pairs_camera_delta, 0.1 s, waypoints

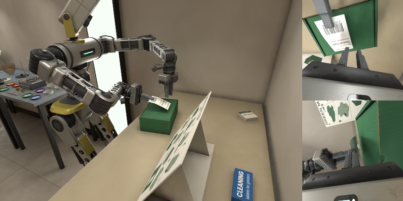R 2 -7 950, 91 29 -30, -12 87 48, 0. L 96 -35 951, 4 90 43, 67 -34 65, 24. Base. Camera 548, -4 -90 -43

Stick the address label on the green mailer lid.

R: position x=-2 y=+25 z=+8 grip=-1 | L: position x=-9 y=+47 z=-19 rotation rx=+0.1 ry=+0.3 rz=+0.1 | base forward=+0 left=+0 turn_left=+0.0
